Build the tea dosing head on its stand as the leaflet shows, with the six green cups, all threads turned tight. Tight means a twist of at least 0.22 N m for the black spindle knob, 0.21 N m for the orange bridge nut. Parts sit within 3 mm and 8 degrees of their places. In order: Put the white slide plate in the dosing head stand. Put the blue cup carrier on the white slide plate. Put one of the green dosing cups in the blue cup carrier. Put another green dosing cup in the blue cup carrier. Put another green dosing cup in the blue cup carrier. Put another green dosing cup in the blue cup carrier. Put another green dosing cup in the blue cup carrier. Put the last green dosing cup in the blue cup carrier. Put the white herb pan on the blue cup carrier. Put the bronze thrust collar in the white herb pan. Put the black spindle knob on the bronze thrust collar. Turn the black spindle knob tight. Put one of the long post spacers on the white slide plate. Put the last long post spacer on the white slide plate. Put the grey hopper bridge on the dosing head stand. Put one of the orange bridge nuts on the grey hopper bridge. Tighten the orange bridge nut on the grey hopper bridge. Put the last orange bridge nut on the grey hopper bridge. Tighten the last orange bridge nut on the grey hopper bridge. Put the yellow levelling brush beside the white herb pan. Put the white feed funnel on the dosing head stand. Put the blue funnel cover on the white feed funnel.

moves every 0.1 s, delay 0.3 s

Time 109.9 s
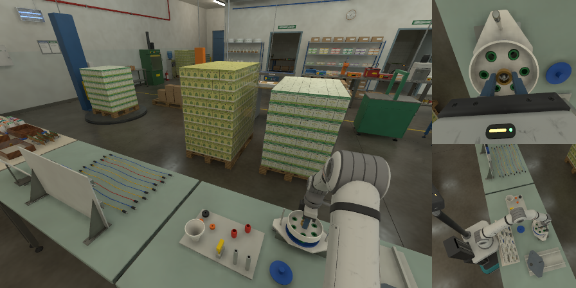C529 R604684391500600500458500409035e576563328

hold
hold
R500500500500500500510
R500500500500500500508
hold
hold
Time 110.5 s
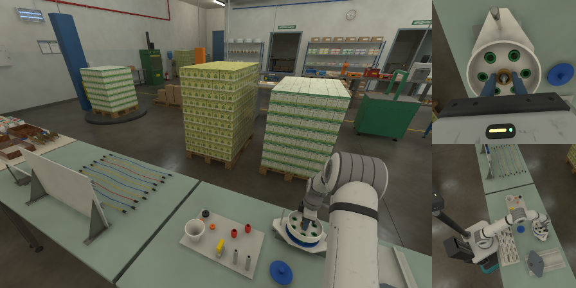C529 R604686391500600500458500409035e577564329

hold
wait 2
R500493500
R499483500
R497469500
R492459501
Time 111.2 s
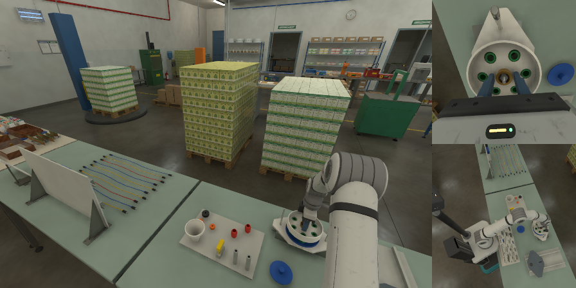C529 R604686391500600500458500409043e577564329

R482456505
R470461508500500500509
R459476512
R452492514
R449505515
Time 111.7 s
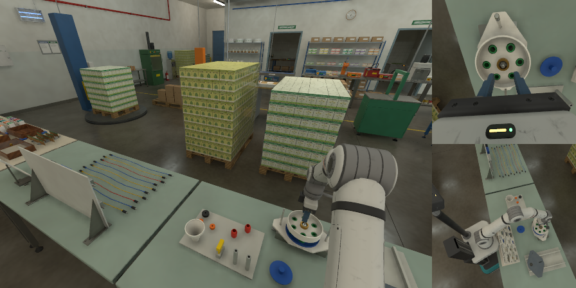C529 R600669392501600500458500409043e572555323

R448511515
R448513515
R449514515
R449514514
R449514514
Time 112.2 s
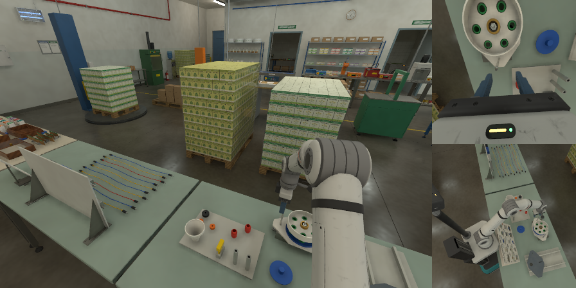C529 R572666400501600500458500409052e556554327

R449513515500500501500
R449514515
R449514514
R448513514
R448513515
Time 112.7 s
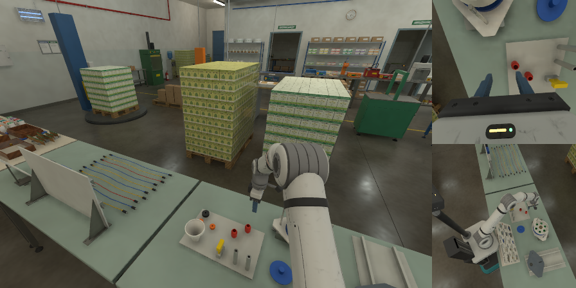C529 R544674408501600500458500409052e543562334

R449514515
R449514514
R449514514
R450516514
R452520514
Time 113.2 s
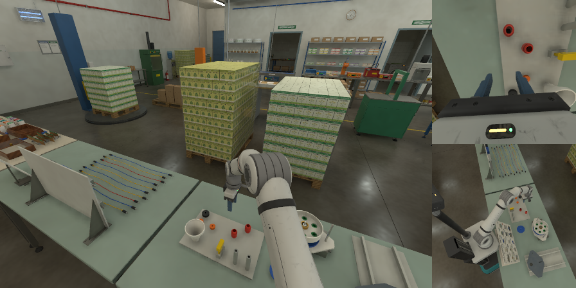C529 R516681416501600500458500409052e528574340

R458525512
R466529510
R480525506
R492518502
R498508501
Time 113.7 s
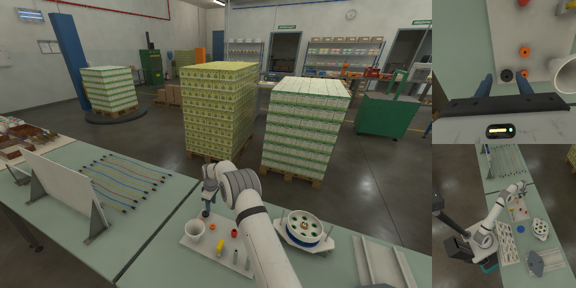C529 R491692423501600499458500409052e515593345

R500503500
hold
hold
hold
hold
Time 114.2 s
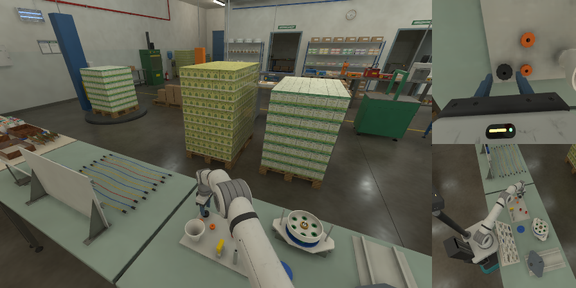C529 R487699424500600500458500409052e513598346

hold
R500504499
R500508499
R499513499
R499514500
R500512500
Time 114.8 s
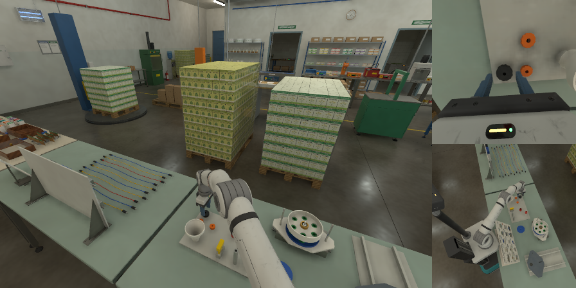C529 R487701424500600500458500409052e513599346

R501508500
R501504499
R500502499
hold
R500500500500501500460
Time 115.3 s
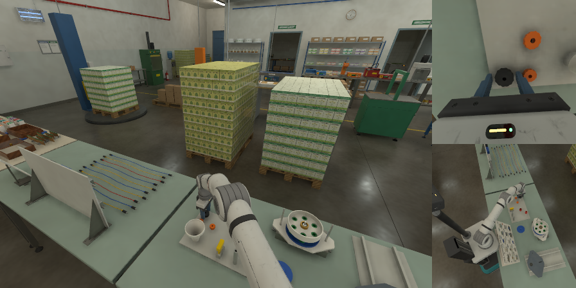C529 R487706424500600500458500409052e513602347

R500499500500501500460
R500499500500500500460
R500500500500500500460
R500500500500500500490
R500500500500500500490
